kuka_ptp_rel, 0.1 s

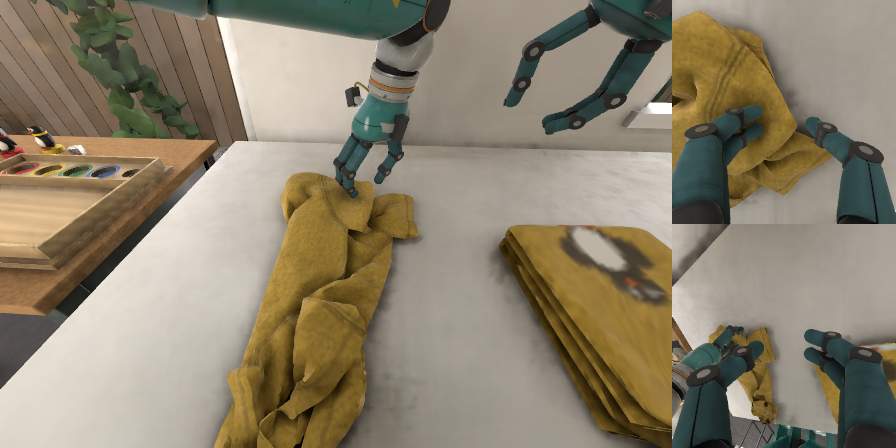R joints 89 72 -86 90 -69 57 -39, 543 -247 168, 17 34 -93, -32 -87 -37, 44, tips 0 -31 145, 12 30 146, -12 30 147. L joints 84 7 -69 45 -116 84 0, 555 -29 39, 12 12 -99, 57 -82 -3, 47, tips 0 33 145, 12 -32 147, -12 -32 147. Torso joints 481. Base. Head 3 42. Camera 192 5 262, 74 4 -67, 5 -100 0

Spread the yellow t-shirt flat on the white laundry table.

R: GRIP(44.8)
L: PTP_REL {A1 -0.17, A2 -0.28, A3 -0.12, A4 -0.84, A5 -0.06, A6 -0.50, A7 -0.46}
L: GRIP(47.8)
